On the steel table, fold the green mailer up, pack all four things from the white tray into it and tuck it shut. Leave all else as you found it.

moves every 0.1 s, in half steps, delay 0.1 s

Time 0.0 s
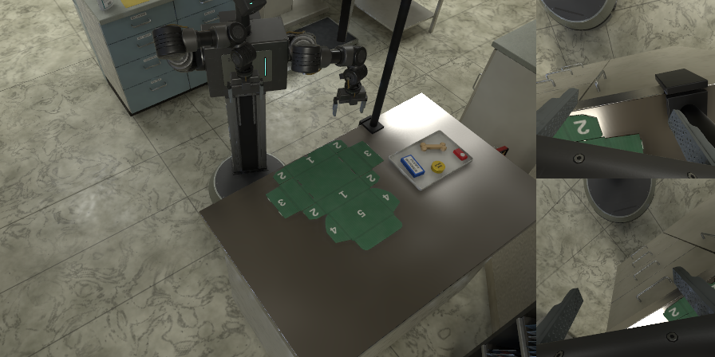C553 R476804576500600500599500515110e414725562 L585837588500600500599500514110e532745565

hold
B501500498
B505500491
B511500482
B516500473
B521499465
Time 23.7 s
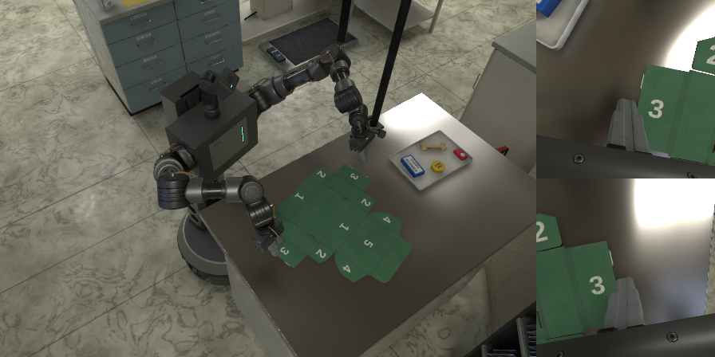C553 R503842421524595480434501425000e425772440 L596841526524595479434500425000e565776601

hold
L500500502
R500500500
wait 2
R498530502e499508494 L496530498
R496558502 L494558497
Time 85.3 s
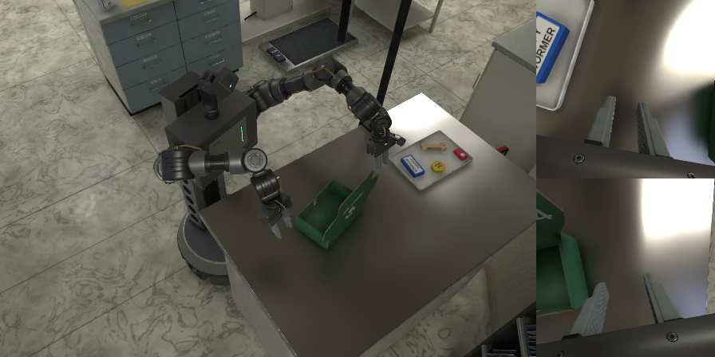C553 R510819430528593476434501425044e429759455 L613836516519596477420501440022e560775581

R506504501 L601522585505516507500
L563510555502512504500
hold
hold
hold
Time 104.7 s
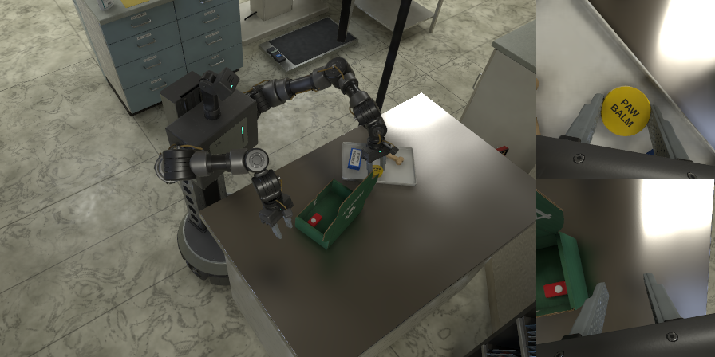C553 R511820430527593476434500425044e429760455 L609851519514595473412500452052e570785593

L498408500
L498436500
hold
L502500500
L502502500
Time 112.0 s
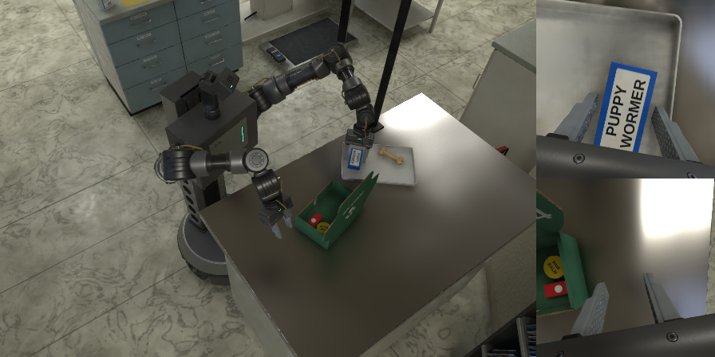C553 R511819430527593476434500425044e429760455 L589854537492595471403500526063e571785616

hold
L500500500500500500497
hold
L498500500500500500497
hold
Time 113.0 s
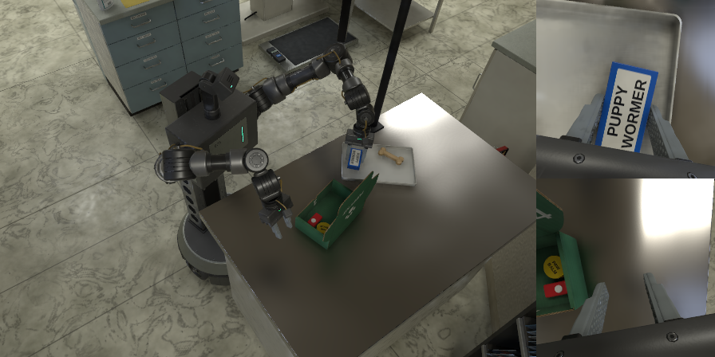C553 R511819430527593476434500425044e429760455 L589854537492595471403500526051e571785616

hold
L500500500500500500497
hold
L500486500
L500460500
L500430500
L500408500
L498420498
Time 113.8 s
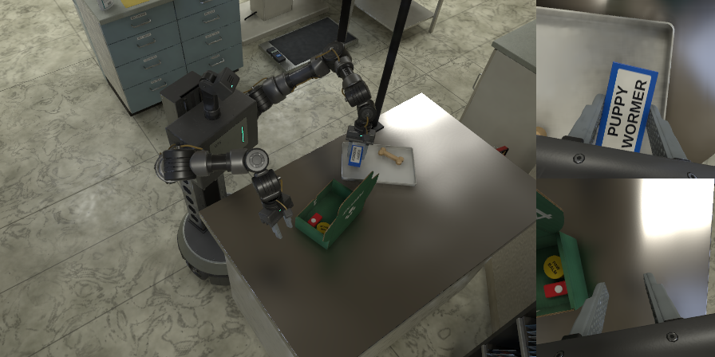C553 R511820430527593476434500425044e429760455 L589847537492595471403500526049e568781615

L498456498
L500490500
hold
hold
hold
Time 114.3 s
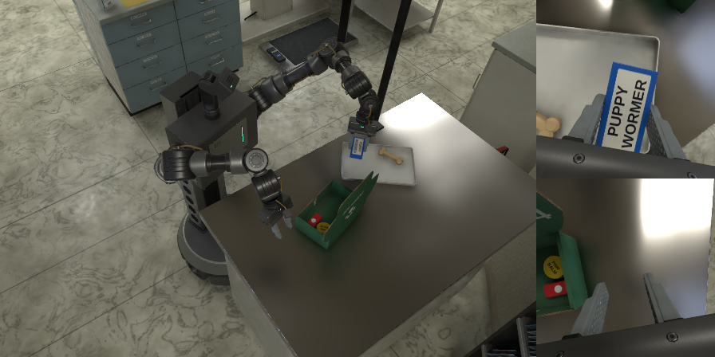C553 R511820430527593476434500425044e429760455 L589837537492595471403500526049e565776613

hold
L480488454502478500500e490484465
L461476408504458500500
L448468379506448499500
L445468378506446499500
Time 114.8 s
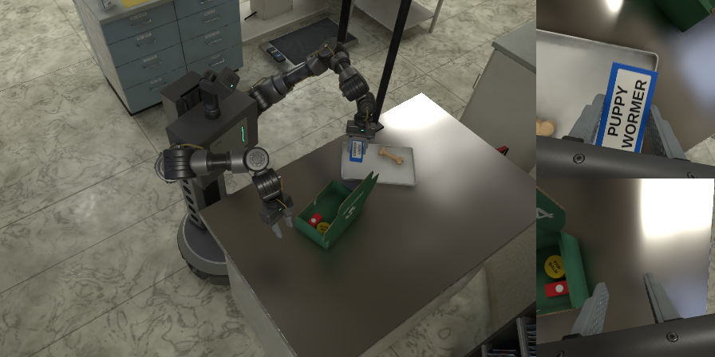C553 R511819431527593476434500425044e429759456 L585834528496596471401499512049e563773606

L446472380504444498500
L448480383502444498500e440474382
L450488383498444498500e432480381
L448492381498444498500
L448500379496444496500e419506375
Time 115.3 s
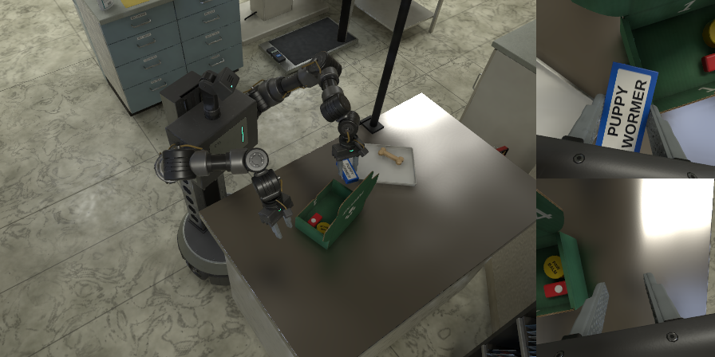C553 R511819430527593476434500425044e429759455 L572828498509596476407500464049e550767576

L448508379496446496500e409516374
L453522393496450496500
L459540412496458496500
L478566450496474496500
L494582483
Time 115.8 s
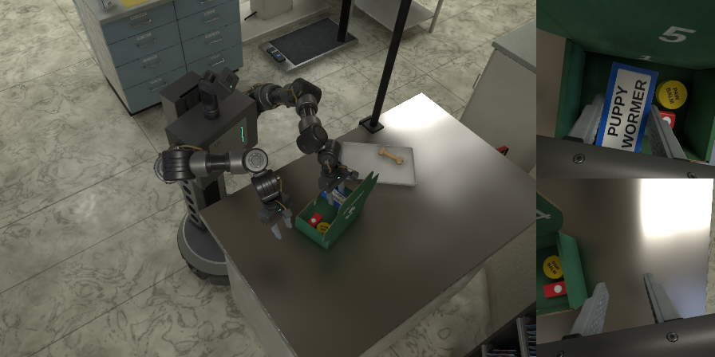C553 R511819430528593476434500425044e429759455 L559833470522596480431500427049e530773545

L504580504
L503570508
L498558504
L498548500500502500510
L498526500
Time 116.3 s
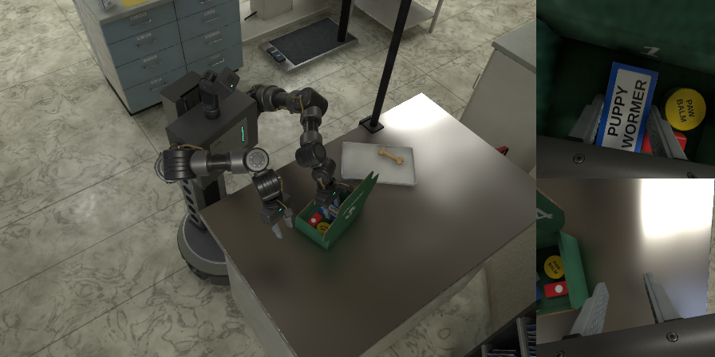C553 R511819430527593476434500425044e429759455 L559851468523595480435500424049e538781544

hold
L500500502
hold
L500500500
hold
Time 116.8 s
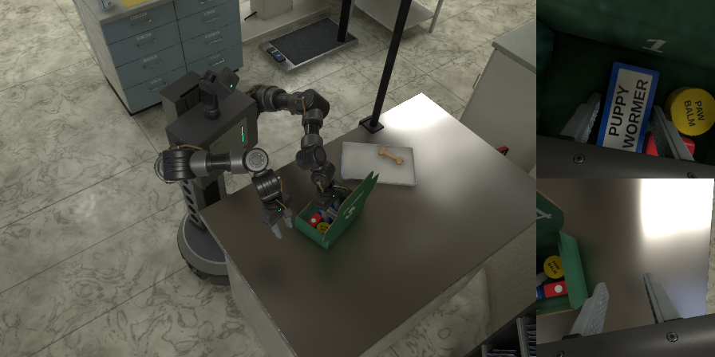C553 R511819430527593476434500425044e429759455 L559855468523595480434500425059e539783544

hold
hold
hold
L500464500
L500428498
L500398498
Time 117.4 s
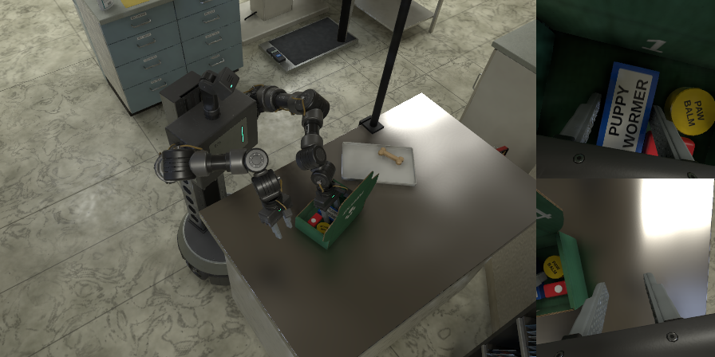C553 R511820430527593476434500425044e429759455 L559853468523595480434500425059e539782544

L502394502500500500497
L530418529500498498500
L562454561498498496500
L591486590496498496497
L601502605496498498500
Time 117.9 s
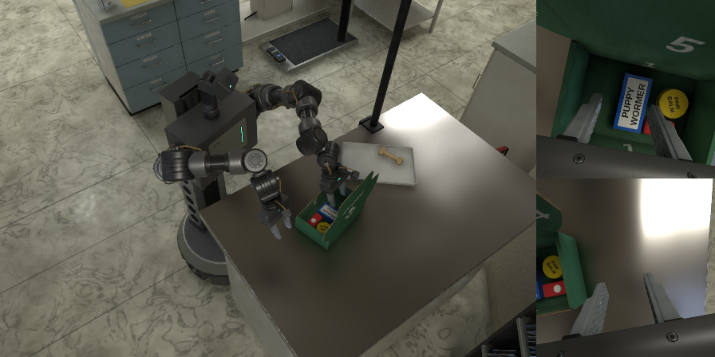C553 R510820430528593477434501425044e429759455 L566831475525594479435500424053e539772554

L601512609496498496497e581490609
L597512603
L595512604498498496497
L599512605498498496500
L601514605497496494497
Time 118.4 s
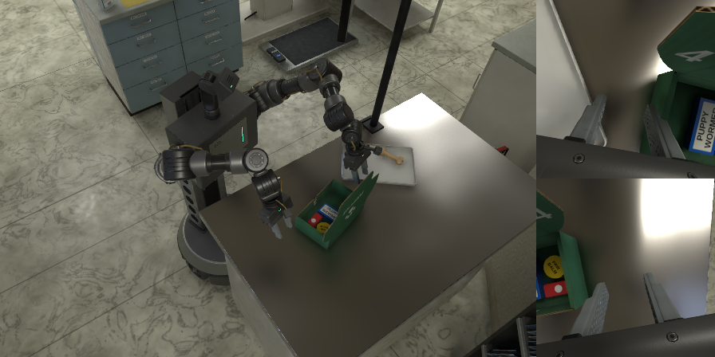C553 R511819430528593476434500425044e429760455 L589833500528593476436500423047e554771576

L601514607497496494500
L599512607497498494497e535516591
L597510605498498496500e530520587
L597510603495498495497e533534579
L594512600
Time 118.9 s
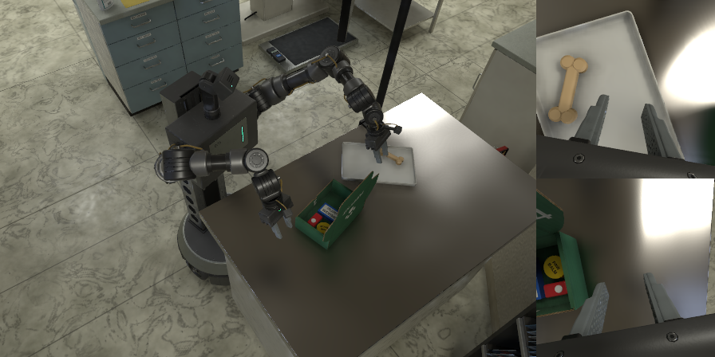C553 R511819430528593476434500425044e429759455 L615837526532591474437500422041e565775599

L562510565498498496497
L523502523500498498500
hold
L495496495
hold
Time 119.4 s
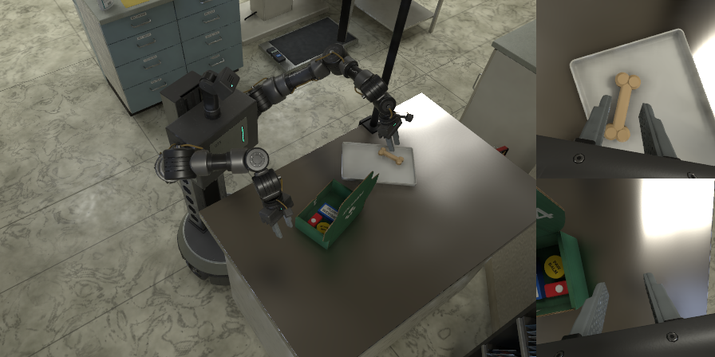C553 R511819430527593476434500425044e429759455 L628839540534590473438500421035e568781609

hold
hold
L500500502
L500500500
hold
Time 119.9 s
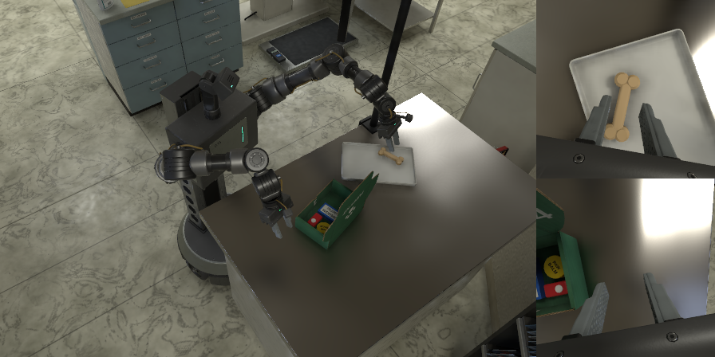C553 R511819430527593476434500425044e429759455 L628839540534590473438500421035e568781609

hold
hold
L500526500
L498550500
L498560500
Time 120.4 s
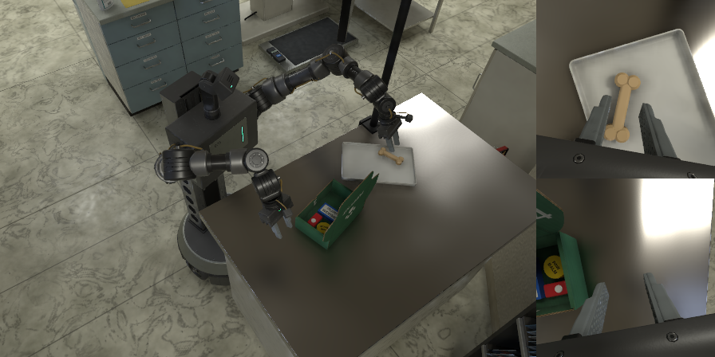C553 R511819430528593476434500425044e429759455 L628840540534590473438500421035e569781609

L500552500e521538512
L500544500e519536510
L498538502
L498522500
hold
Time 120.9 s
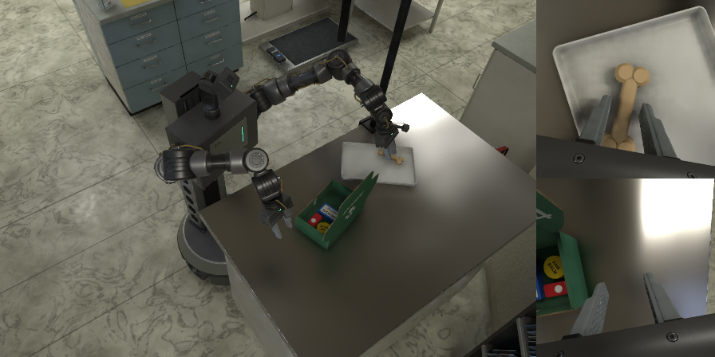C553 R511819430527593476434500425044e429759455 L628853540534590473439500421035e573790612

hold
L500500500500500500497
hold
L500500500500500500497
hold
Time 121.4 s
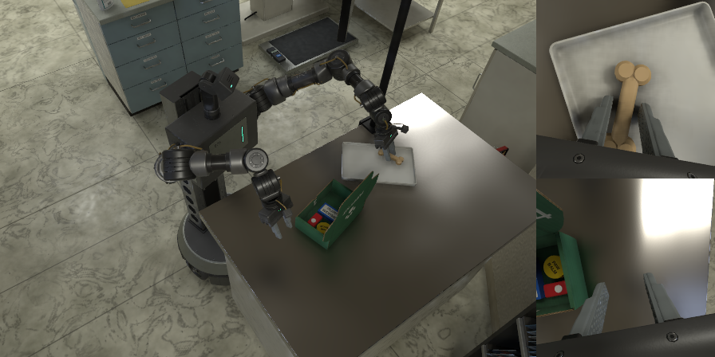C553 R511819430527593476434500425044e429759455 L628854540534590473439500421032e574790612

L500500500500500500497
hold
L500500500500500500497
hold
L500500500500500500497
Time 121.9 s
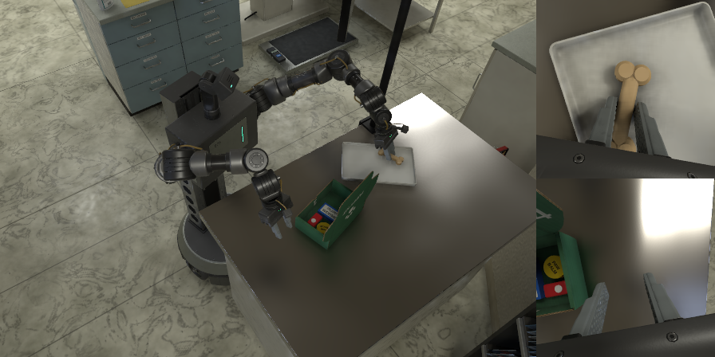C553 R511819430527593476434500425044e429759455 L628854540534590473439500421023e574790612

hold
L500500500500500500497
hold
L500498500500500500497
hold
L500494500
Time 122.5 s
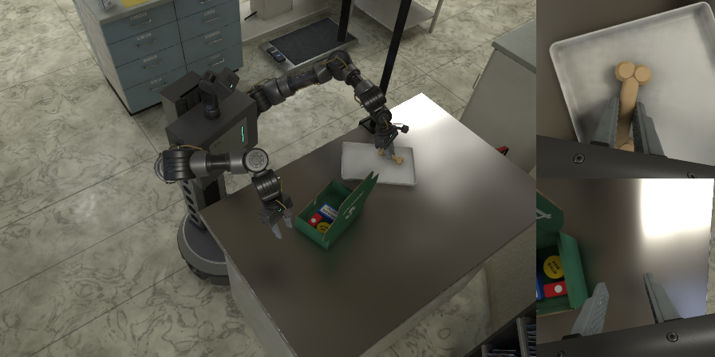C553 R511819430527593476434500425044e429759455 L628854540534590473439500421017e574790612

L500472500
L500444500
L498418498
L498410498
L498436500
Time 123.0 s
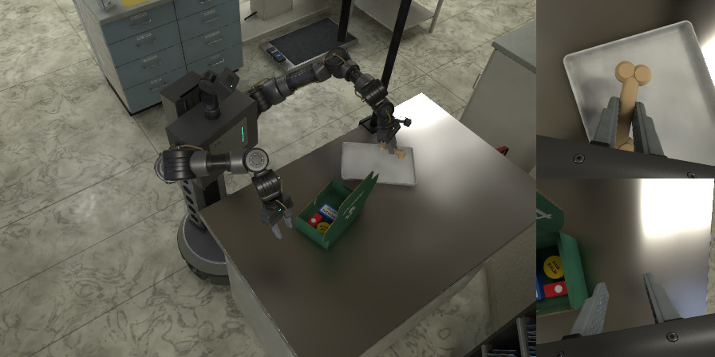C553 R511819430527593476434500425044e429759455 L628842540534590473438500421017e571786610

L500476502
L502498502
hold
hold
hold
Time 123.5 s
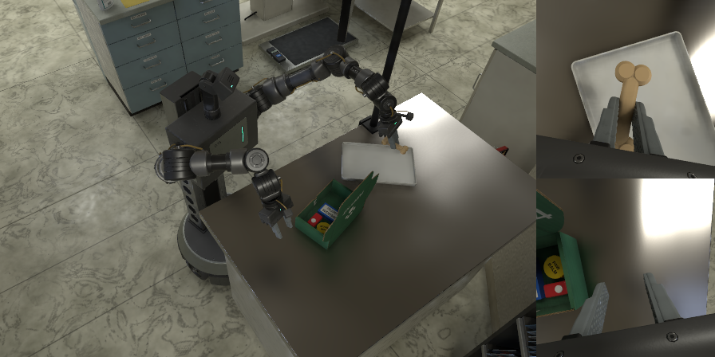C553 R511820430527593476434500425044e429759455 L628837540534590473438500421017e569782608

L498498498
L496498498
hold
L498498498
hold
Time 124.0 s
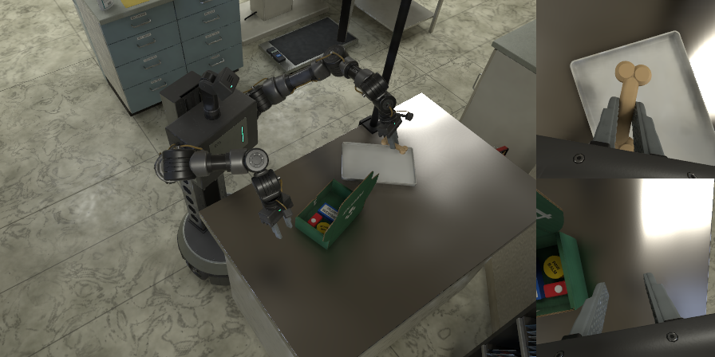C553 R511819430527593476434500425044e429759455 L628837540534590473438500421017e569782608

hold
hold
L452488469502500502500
L404474437502502504500e476464469
L377466416502504504500e460446452
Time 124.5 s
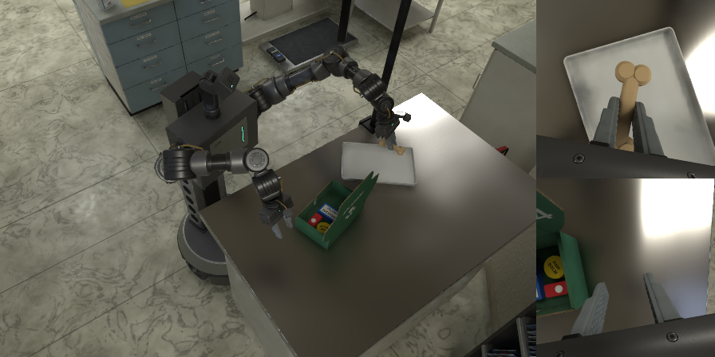C553 R511819431527593476434500425044e429759455 L622835536533591474438500421017e569781607

L375466416505502505500e457448443
L381472411505502505500e453454429
L388478406503504506500e448456419
L398488399505504505500e447466406
L403492391505504505500e445480392
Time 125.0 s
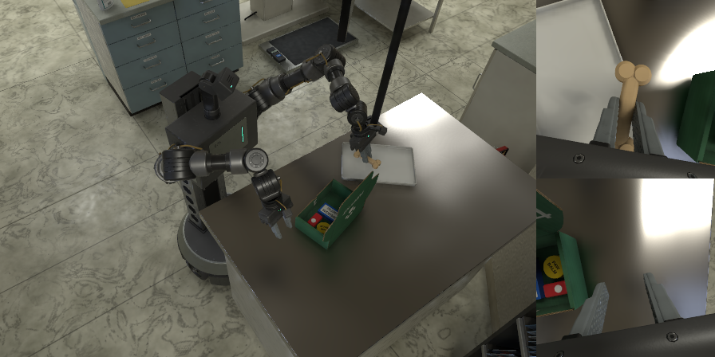C553 R511820430527593476434500425044e429760455 L592828514529593476436500423017e558769592

L412500382505502505500e444496382
L419504377503502506500
L425512378505502505500
L430522387505502505500
L455554427502502502500
